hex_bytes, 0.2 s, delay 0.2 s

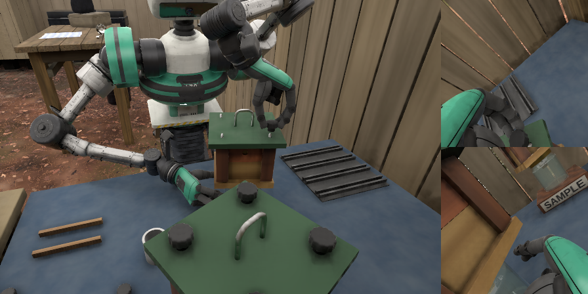R 17 455 554, 97 21 13, 13 0 -99, 96, tips 15 -12 123, 24 106 124, 6 106 125, -10 40 66, -21 39 59. L 109 243 512, 0 100 -1, -98 0 -21, 19, tips 15 -31 124, 24 -65 125, 6 -65 125, -10 -43 56, -22 -42 51. Base. Camera 513, 0 51 86, 100 0 0

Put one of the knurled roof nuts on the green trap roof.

8167FF87D800800800000800800800800800800800800800800800800800800800800800800800800800F40800800800800800800800800800800800800800800800800800800
